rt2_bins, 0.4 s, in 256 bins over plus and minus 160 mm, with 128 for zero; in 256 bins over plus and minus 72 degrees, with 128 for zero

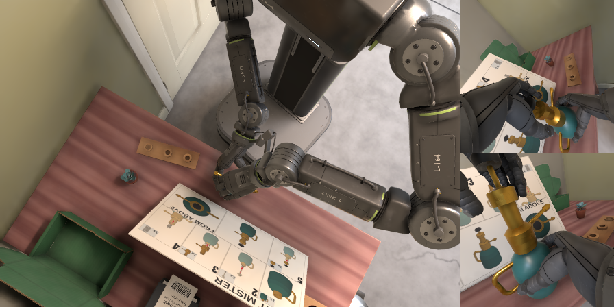R 396 105 42, 44 72 -54, 85 -52 0, 68, tips 14 -3 105, 19 77 106, 5 78 106, -9 77 103, -24 76 92. L 395 107 163, 0 0 -100, -85 53 0, 59, tips 13 -3 105, 18 -75 105, 3 -75 105, -11 -75 103, -23 -77 91. Base. Camera 471 153 1106, -12 -11 -99, -67 74 0

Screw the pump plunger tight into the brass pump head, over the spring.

0 128 128 128 128 128 128 87 128 128 128 128 128 128 128 128 128 128 128 128 128 128 128 128 129 128 128 128 124 144 128 118 128 128 138 128 128 138 128 128 137 128 128 140 128 128 128 128
